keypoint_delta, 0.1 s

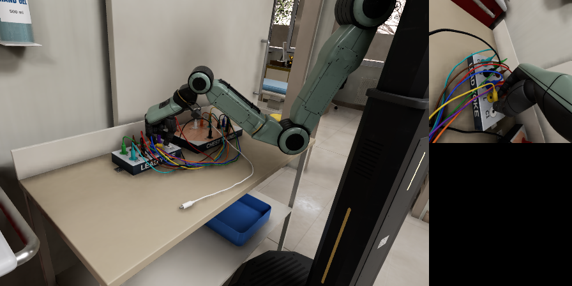R -153 362 814, -2 96 28, -100 0 -8, 5, tips 19 38 149, 21 72 149, 8 53 89, -13 48 79. Base. Camera 424, 4 40 92, 100 -9 0

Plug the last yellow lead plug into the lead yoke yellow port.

R500499493505501500496501499t500500500i499503500m499500501r500500500 B500500500
